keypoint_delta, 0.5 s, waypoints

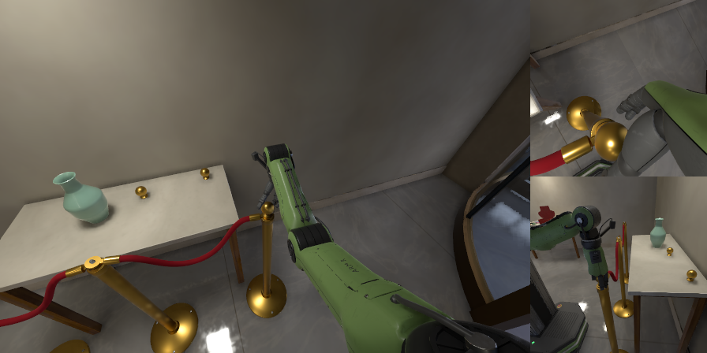R 13 593 498, -38 82 -43, 58 57 58, 96, tips 15 -9 124, 24 103 125, 6 102 125, -10 40 65. Base. Camera 1547, 0 67 74, 100 0 0

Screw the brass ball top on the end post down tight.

R429502518727494445543496483t500501500i500500500m500500500r500500501 B500500500
